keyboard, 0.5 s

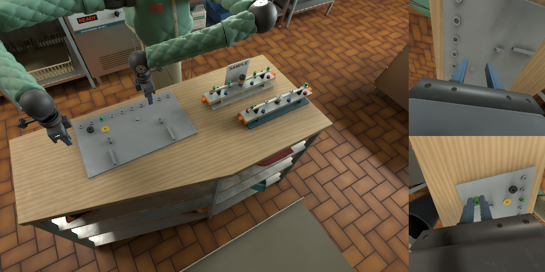R -483 767 469, 0 100 0, -48 0 88, 14. L -223 815 738, 0 100 1, 48 0 -88, 40. Base. Camera 938, 4 84 55, 100 -5 0

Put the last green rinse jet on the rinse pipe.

R> x14 L> a116 f24 s20
